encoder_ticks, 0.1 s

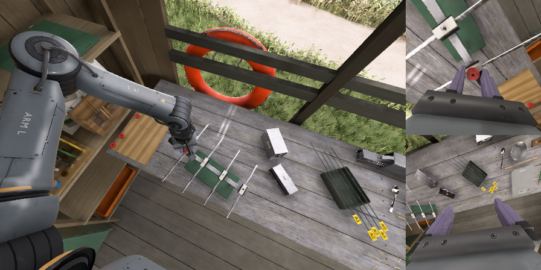R joints 137 12 130 63 68 61 26, 538 -525 488, 1 1 -100, -10 -99 -1, 94. L joints 103 33 -131 111 -54 -1 -160, 425 199 124, 0 0 -100, -60 80 0, 36. Torso joints 588. Base. Camera 217 25 800, 40 18 -90, 40 -91 0
3601,2184,3528,2763,2825,2748,2341,94,3219,2421,553,3308,1429,2032,230,36,588,0,0,2048

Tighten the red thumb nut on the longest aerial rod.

3602,2185,3529,2762,2825,2749,2342,94,3176,2452,618,3302,1376,2012,522,38,588,0,0,2048
